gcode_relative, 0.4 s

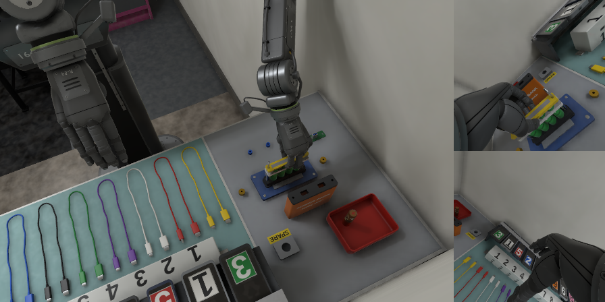R 469 75 379, 0 0 -100, 100 0 0, 81, tips 13 -10 103, 18 89 104, 3 90 105, -11 90 102, -24 88 86. L 492 393 94, 1 0 -100, -100 1 -1, 13, tips 13 -27 104, 20 -53 105, 4 -52 105, -8 -35 47, -18 -35 43. Base. Camera 805 147 774, -50 16 -85, 39 92 -6

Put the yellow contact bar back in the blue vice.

T2 G91 G1 X0.0 Y-0.1 Z-1.5 A0.0 B0.0 C0.0 S16.2
T2 M100 (thumb) -0.6 15.3 4.5
T2 M100 (index) 1.1 -9.4 2.7
T2 M100 (middle) 0.1 -9.3 3.1
T2 M100 (ring) 0.1 -0.3 -0.5
